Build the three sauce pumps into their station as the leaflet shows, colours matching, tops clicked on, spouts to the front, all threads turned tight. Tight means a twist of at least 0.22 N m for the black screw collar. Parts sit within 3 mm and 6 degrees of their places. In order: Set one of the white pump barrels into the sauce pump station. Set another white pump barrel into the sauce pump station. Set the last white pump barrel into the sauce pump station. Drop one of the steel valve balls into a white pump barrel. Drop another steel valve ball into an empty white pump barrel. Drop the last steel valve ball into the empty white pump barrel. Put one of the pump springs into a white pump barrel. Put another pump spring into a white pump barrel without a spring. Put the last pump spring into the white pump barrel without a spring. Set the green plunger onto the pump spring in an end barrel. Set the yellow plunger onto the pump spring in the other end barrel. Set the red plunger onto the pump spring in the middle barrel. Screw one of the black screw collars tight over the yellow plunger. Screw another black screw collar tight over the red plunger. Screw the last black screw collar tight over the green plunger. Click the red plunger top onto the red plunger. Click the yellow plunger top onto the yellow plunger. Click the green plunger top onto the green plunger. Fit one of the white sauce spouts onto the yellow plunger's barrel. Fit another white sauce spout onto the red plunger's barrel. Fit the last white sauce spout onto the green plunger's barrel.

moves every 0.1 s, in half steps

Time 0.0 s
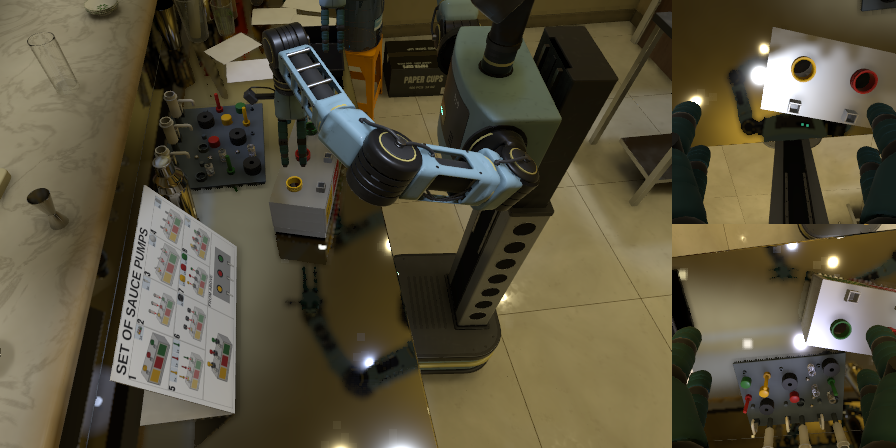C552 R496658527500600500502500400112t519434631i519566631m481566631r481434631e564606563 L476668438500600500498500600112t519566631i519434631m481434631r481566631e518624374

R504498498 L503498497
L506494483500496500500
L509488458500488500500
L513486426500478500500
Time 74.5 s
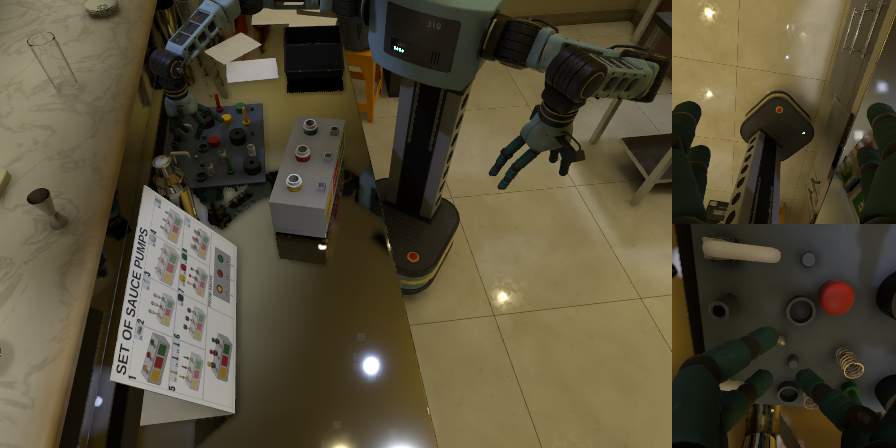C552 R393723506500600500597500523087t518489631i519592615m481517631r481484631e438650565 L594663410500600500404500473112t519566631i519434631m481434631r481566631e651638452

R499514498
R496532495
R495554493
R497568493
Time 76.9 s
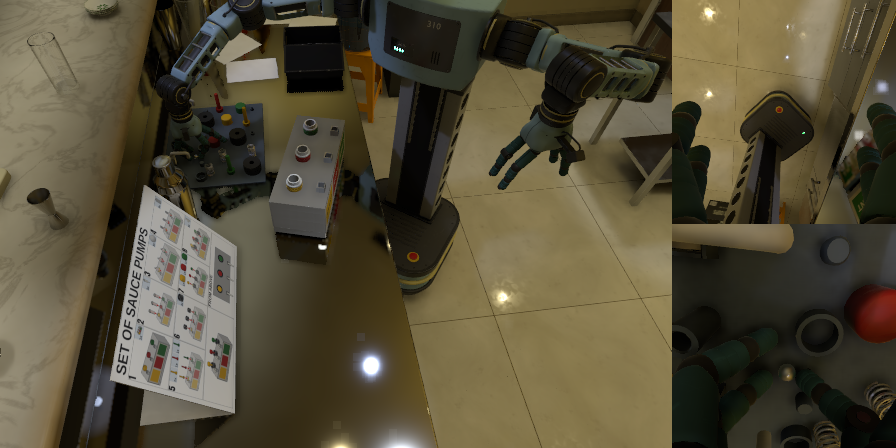C552 R392741504500600500597500523087t518489630i519592615m481516631r481484631e439658558 L594663410500600500404500473112t519566631i519434631m481434631r481566631e651638452

hold
hold
Rm500498500r500502500
hold
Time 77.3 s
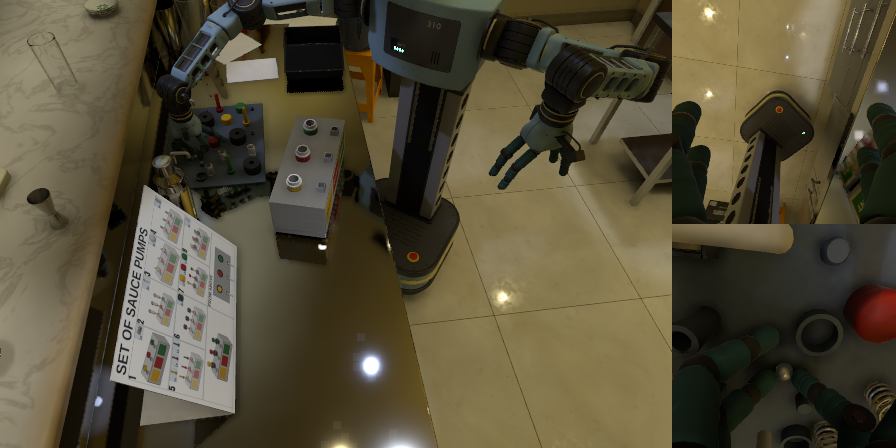C552 R392741504500600500597500523086t518489631i519592615m481513631r481487631e439658558 L594663410500600500404500473112t519566631i519434631m481434631r481566631e651638452

hold
hold
Rm500498499r500502500
hold
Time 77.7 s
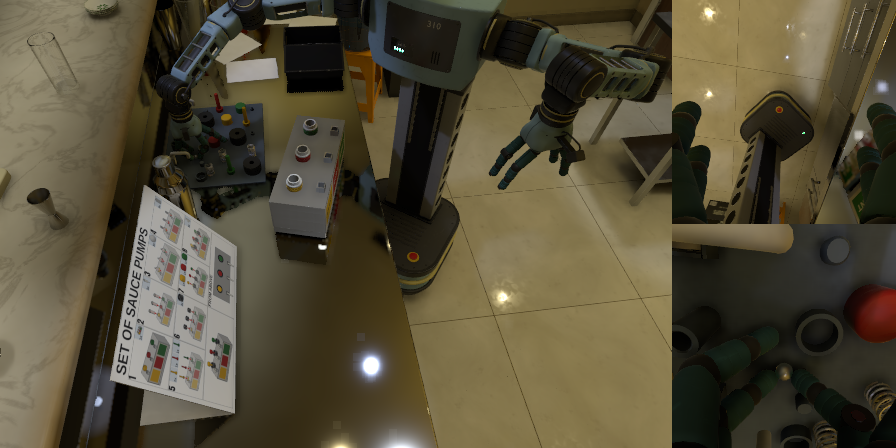C552 R392741504500600500597500523086t518489631i519592615m481513631r481487631e439658558 L594663410500600500404500473112t519566631i519434631m481434631r481566631e651638452

Rm500497499r500503500
Rm500497499
hold
Rr500503499
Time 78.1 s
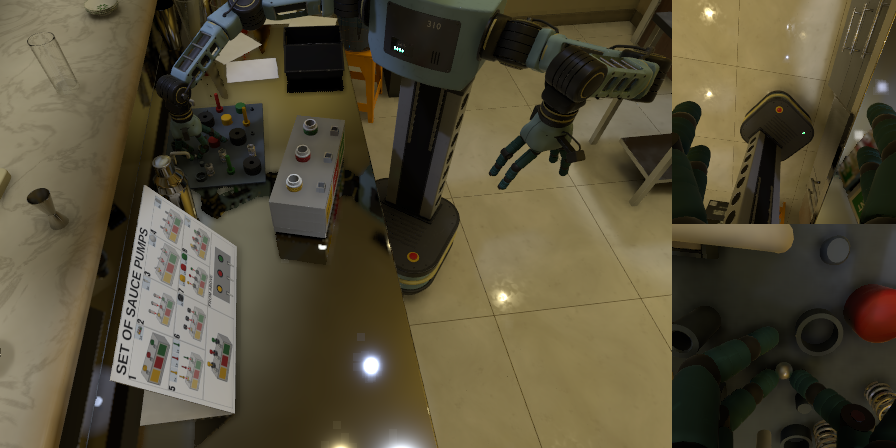C552 R392741504500600500597500523086t518489631i519592615m481512631r481488632e439658558 L594663410500600500404500473112t519566631i519434631m481434631r481566631e651638452

hold
R501484502m500498500r500502498
R503462501m500499500
R509432501500494500500m500501501r500499500
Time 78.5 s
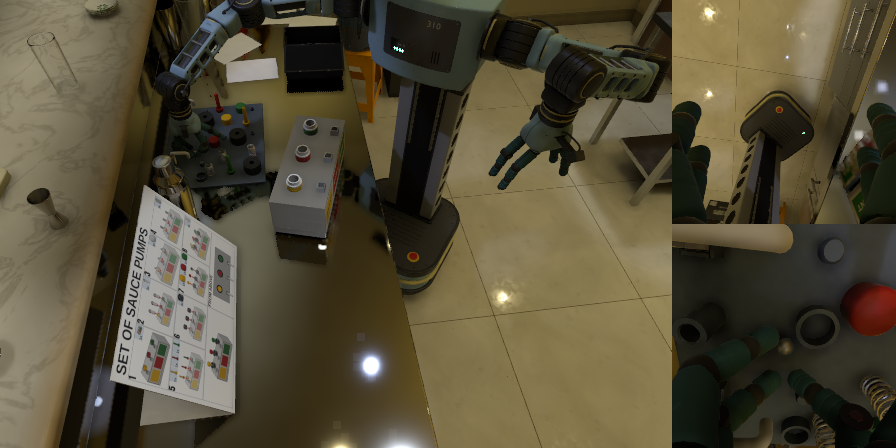C552 R392738504500600500597500523086t518489631i519592615m481510631r481490630e438657559 L594663410500600501404500473112t519566631i519434631m481434631r481566631e651638452

R522406502500488500500r500498501e496458534 Le497498499
R543396500500476500500m500502500e499456546
R564396498500466500500e501462551
R583406497500456500500m500501500e504472552
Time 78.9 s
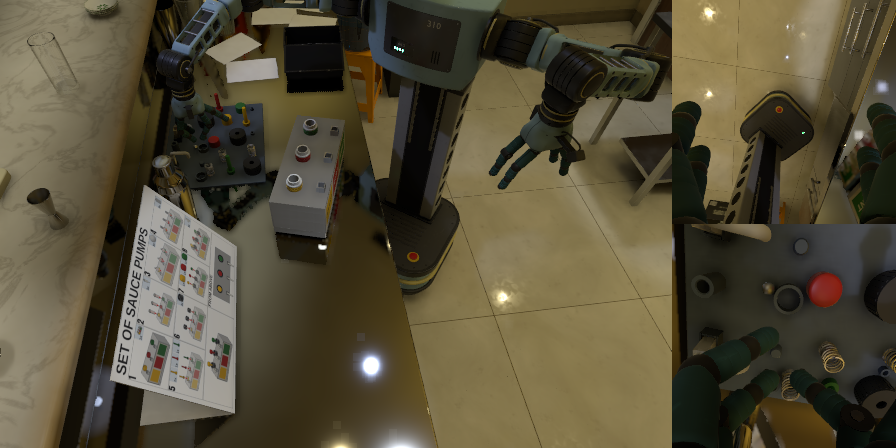C552 R399720504499600499593501538086t518489631i519592615m481512631r481488631e438650567 L594663410500600500404500473112t519566631i519434631m481434631r481566631e651637452

R595418496501448497500
R606430496501442497500
R612438494501438497500
R617446491501436497500
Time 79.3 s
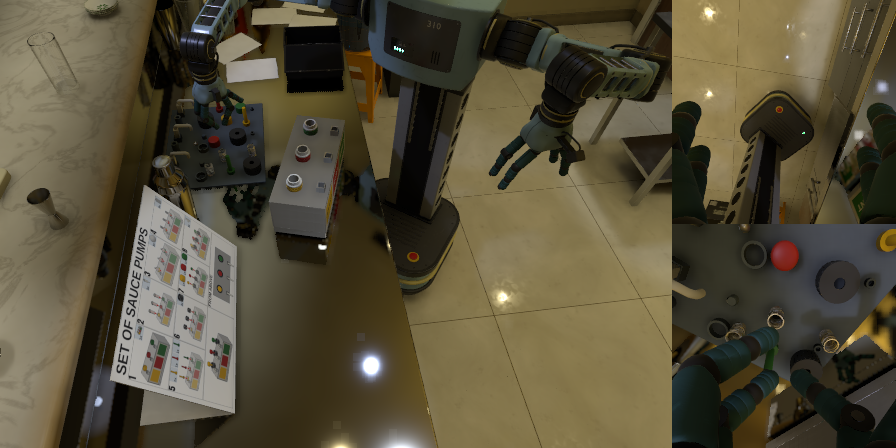C552 R417708502499600499574501567086t518489631i519592615m481513631r481488631e439647576 L594663410500600501404500473112t519566631i519434631m481434631r481566631e651637452

R619454491501434497500
R622460492501434497500
R624466491501434497500
R625470490502434499500
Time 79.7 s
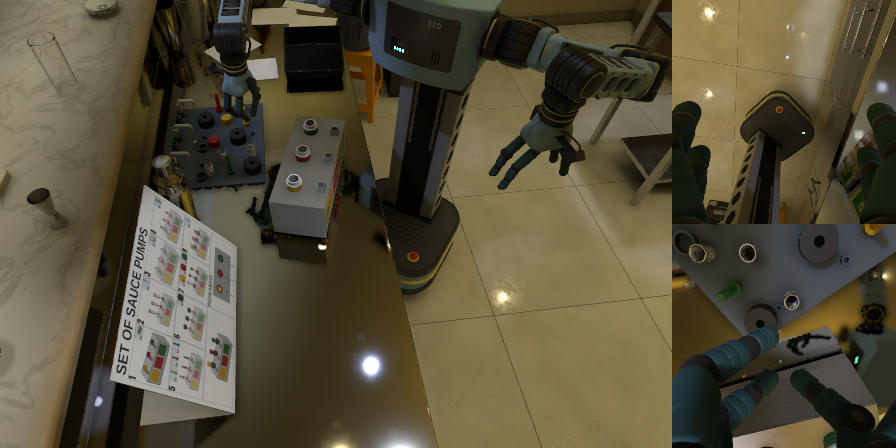C552 R438701500499600500543501590086t518489631i519592615m481513631r481488631e440646578 L594663410500600501404500473112t519566631i519434631m481434631r481566631e651637452

R625476488501432497500e498480475
R627480488501432497500e497478467
R627484489501434497500e498474458
R625492490501436497500e499476449
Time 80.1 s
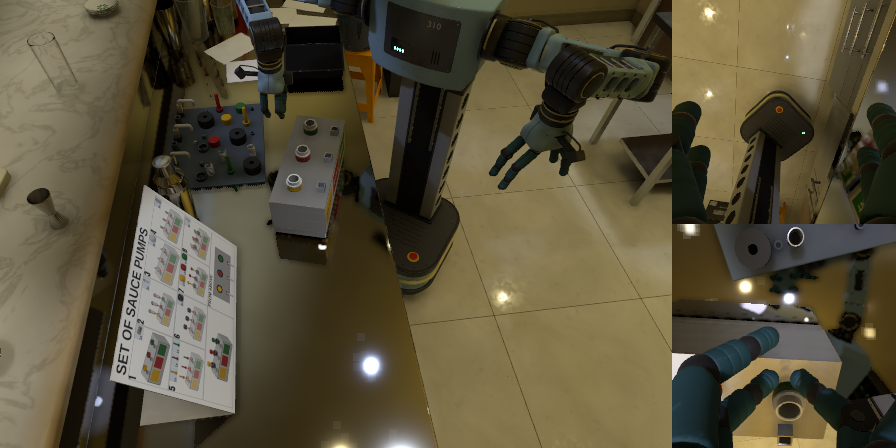C552 R460698498499600500504500600086t518489631i519592615m481513631r481488631e439643573 L594663410500600500404500473112t519566631i519434631m481434631r481566631e651637452

R621498490499438498500e501476444
R597514493499450498500
R559532498499470498500
R528534500
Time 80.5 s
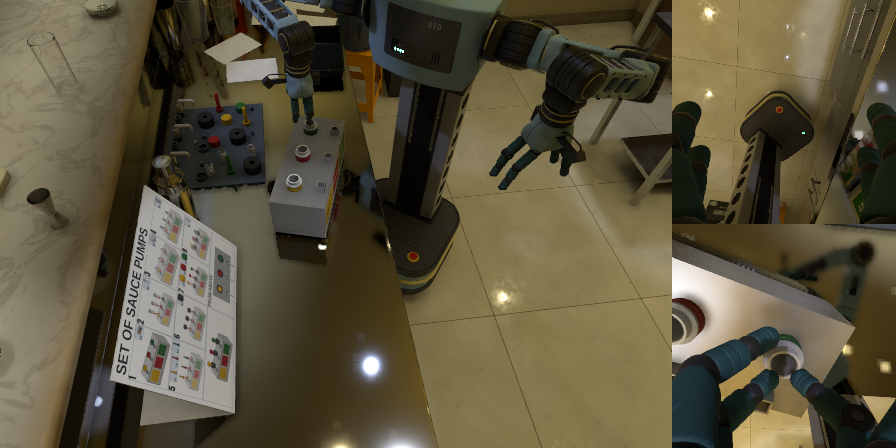C552 R475701496499600500478500597086t518489631i519592615m481513631r481488631e439640564 L594663410500600501404500473112t519566631i519434631m481434631r481566631e651638452

hold
R503508503
hold
hold
hold
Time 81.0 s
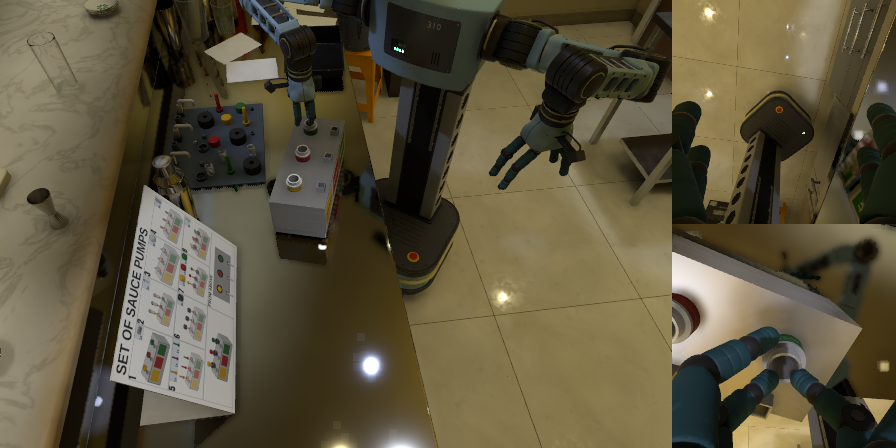C552 R476703496500600500477500597086t518489631i519592615m481513631r481488631e439641563 L594663410500600500404500473112t519566631i519434631m481434631r481566631e651638452

hold
R499500503
R497500503
hold
R499500503
hold
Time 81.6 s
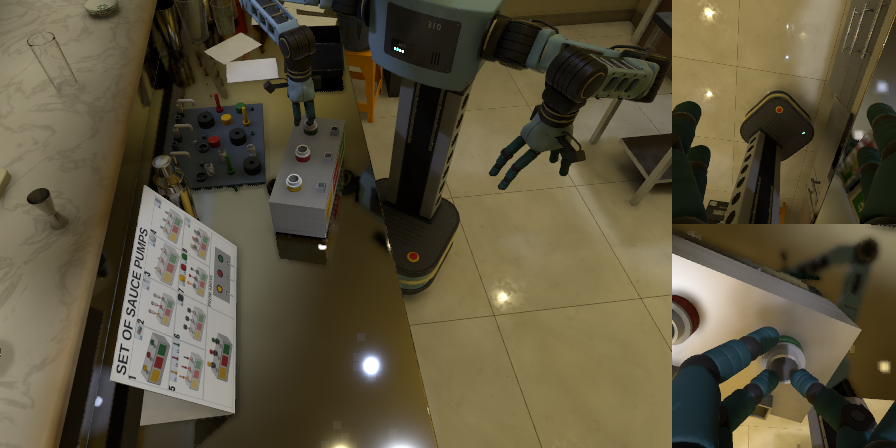C552 R476703497500600500477500597086t518489631i519592615m481513631r481488631e439641564 L594663410500600500404500473112t519566631i519434631m481434631r481566631e651638452

hold
Rt500487501i500495505m500504500r500495500
Rt500481502i500485511
Rt500480501
Rt500480500i500491506
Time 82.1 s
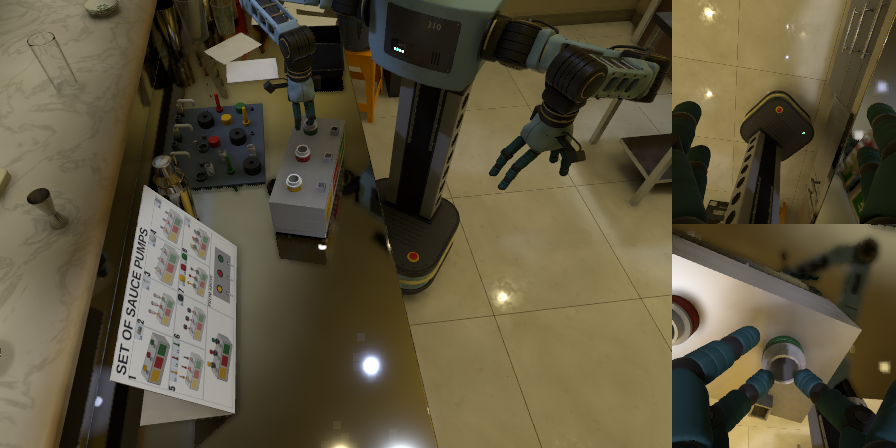C552 R476703496500600500477500597093t518473632i519582623m481516631r481484631e439641564 L594663410500600501404500473112t519566631i519434631m481434631r481566631e651638452

Rt500484499i500493504
Ri500496502
hold
hold
